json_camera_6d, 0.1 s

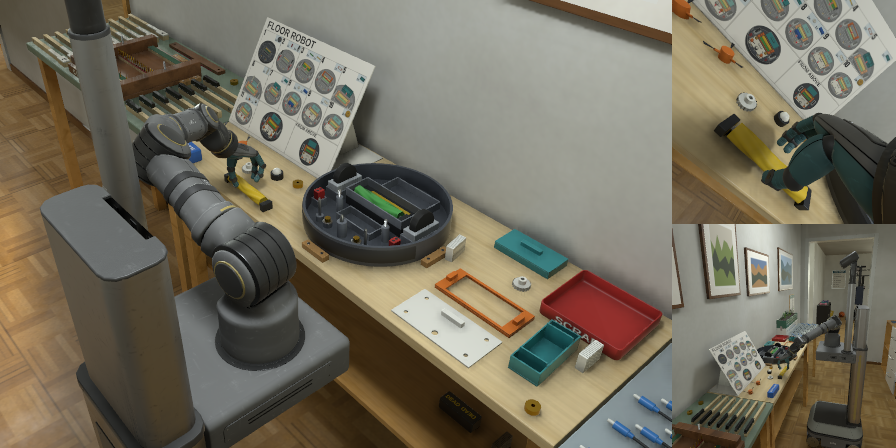R -212 -105 1639, -1 81 59, 79 -36 50, 37, tips 13 14 105, 18 65 106, 3 64 106. Base. Camera 922, 1 -81 -59
{"arm": {"position": [-0.212, -0.105, 1.639], "rotation": [-0.619, -0.466, 0.632, 0.785, -0.359, 0.504], "gripper": 0.037, "thumb": [0.013, 0.014, 0.105], "index": [0.018, 0.065, 0.106], "middle": [0.003, 0.064, 0.106]}, "base": [0.000, 0.000, 0.000]}

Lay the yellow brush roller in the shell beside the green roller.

{"arm": {"position": [-0.211, -0.091, 1.650], "rotation": [-0.616, -0.471, 0.632, 0.788, -0.359, 0.501], "gripper": 0.038, "thumb": [0.013, 0.013, 0.105], "index": [0.018, 0.065, 0.106], "middle": [0.003, 0.064, 0.106]}, "base": [0.000, 0.000, 0.000]}
